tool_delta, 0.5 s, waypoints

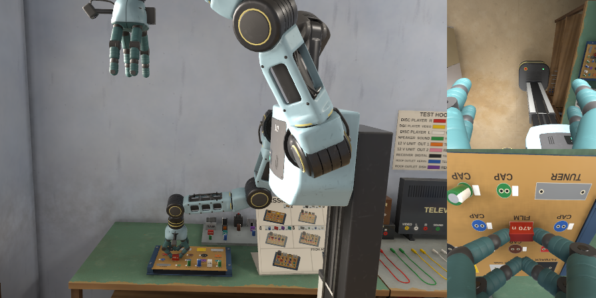R -166 647 1365, -3 96 29, -100 -1 -4, 19, tips 18 -18 130, 19 18 130, -19 5 125, -19 -4 126. L -190 -28 770, 0 100 0, -4 0 100, 112, tips 19 66 131, 19 -66 131, -19 -66 131, -19 66 131. Base. Camera 702, 1 17 99, 100 -3 0

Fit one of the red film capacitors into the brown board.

R502499507500500499485t500535478i500452460m500467472r500533470 L501500500 B500500500
